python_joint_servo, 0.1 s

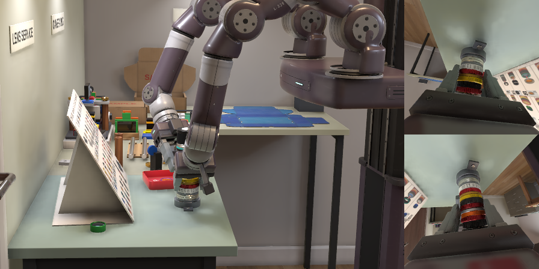R joints -2 53 48 55 55 56 -153, 423 -26 103, -24 67 -71, -94 -34 0, 54. L joints -2 53 56 61 83 45 -166, 415 19 63, 2 -71 -71, 100 2 0, 55. Torso joints 866. Base. Camera 672 1644 542, -17 -96 -21, -99 17 2
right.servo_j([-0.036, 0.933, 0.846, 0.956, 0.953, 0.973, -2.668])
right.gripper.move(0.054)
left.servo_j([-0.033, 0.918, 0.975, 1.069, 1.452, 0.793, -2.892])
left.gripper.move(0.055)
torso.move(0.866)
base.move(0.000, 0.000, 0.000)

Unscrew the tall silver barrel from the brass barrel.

right.servo_j([-0.038, 0.938, 0.838, 0.965, 0.955, 0.977, -2.677])
right.gripper.move(0.044)
left.servo_j([-0.035, 0.915, 0.977, 1.069, 1.454, 0.791, -2.898])
left.gripper.move(0.045)
